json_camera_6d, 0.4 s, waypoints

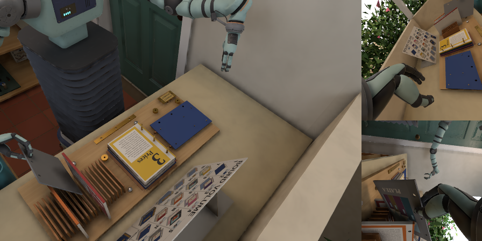R -450 104 733, 70 64 32, 62 -76 18, 0, tips 13 34 104, 18 45 104, 4 44 105. L 160 -210 928, -10 62 78, 7 -78 62, 39, tips 12 -14 104, 18 -65 105, 4 -65 106. Base. Camera 858, 10 -61 -78
{"right": {"position": [-0.450, 0.104, 0.733], "rotation": [-0.362, -0.074, 0.929, 0.619, -0.765, 0.180], "gripper": 0.000, "thumb": [0.013, 0.034, 0.104], "index": [0.018, 0.045, 0.104], "middle": [0.004, 0.044, 0.105]}, "left": {"position": [0.160, -0.210, 0.928], "rotation": [-0.992, -0.117, -0.037, 0.069, -0.779, 0.623], "gripper": 0.039, "thumb": [0.012, -0.014, 0.104], "index": [0.018, -0.065, 0.105], "middle": [0.004, -0.065, 0.106]}, "base": [0.000, 0.000, 0.000]}

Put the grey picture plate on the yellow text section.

{"right": {"position": [-0.447, 0.076, 0.695], "rotation": [-0.353, -0.073, 0.933, 0.623, -0.762, 0.176], "gripper": 0.001, "thumb": [0.016, 0.060, 0.090], "index": [0.016, 0.028, 0.096], "middle": [0.005, 0.034, 0.100]}, "left": {"position": [0.161, -0.210, 0.929], "rotation": [-0.992, -0.116, -0.038, 0.068, -0.781, 0.621], "gripper": 0.039, "thumb": [0.012, -0.013, 0.104], "index": [0.018, -0.066, 0.106], "middle": [0.004, -0.066, 0.105]}, "base": [0.000, -0.001, 0.000]}
